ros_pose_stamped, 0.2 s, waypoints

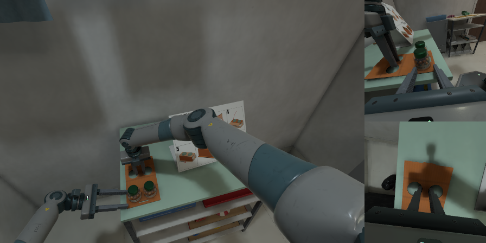R 699 -9 16, 7 -1 -100, -8 -100 0, 25. L 578 80 18, -8 -92 -39, -100 9 0, 55. Base. Camera 135 -28 796, 71 -27 -65, -35 -94 0
right_pose: {position: {x: 0.6993, y: -0.0089, z: 0.0162}, orientation: {x: 0.999, y: -0.042, z: 0.034, w: 0.002}}
right_gripper: {position: 0.0247}
left_pose: {position: {x: 0.5781, y: 0.0804, z: 0.0184}, orientation: {x: 0.563, y: -0.615, z: 0.373, w: 0.407}}
left_gripper: {position: 0.0551}
base: {forward: 0.0000, left: 0.0000, turn_left: 0.000}

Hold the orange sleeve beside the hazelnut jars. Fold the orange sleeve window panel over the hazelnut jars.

right_pose: {position: {x: 0.6966, y: -0.0093, z: 0.0278}, orientation: {x: 0.995, y: -0.042, z: 0.092, w: 0.003}}
right_gripper: {position: 0.0000}
left_pose: {position: {x: 0.5772, y: 0.0810, z: 0.0135}, orientation: {x: 0.567, y: -0.617, z: 0.369, w: 0.402}}
left_gripper: {position: 0.0550}
base: {forward: 0.0000, left: 0.0001, turn_left: -0.001}
